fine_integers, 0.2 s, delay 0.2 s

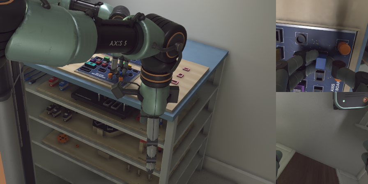R 325 -371 1069, 0 0 -100, 0 100 0, 126, tips 0 -75 146, 12 74 147, -12 74 147. L 245 305 824, 3 4 -100, -45 -89 -5, 8, tips 0 11 144, 12 -13 145, -12 -14 145. Base. Camera 266 -969 1584, 4 83 -55, 100 0 6
32535,-37098,106915,-2,31410,49,12610,0,-7489,14559,1151,7363,14674,-1152,7363,14674,24482,30505,82429,-30128,7262,-263,794,0,1148,14382,1152,-1329,14510,-1151,-1382,14542,0,0,0

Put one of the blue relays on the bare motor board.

32670,-37002,106908,-1,31428,18,12610,0,-7487,14560,1151,7360,14675,-1152,7360,14675,24494,30531,82664,-30182,7267,-171,0,0,-1508,12832,1152,835,13597,-1151,800,13532,7,4,-2
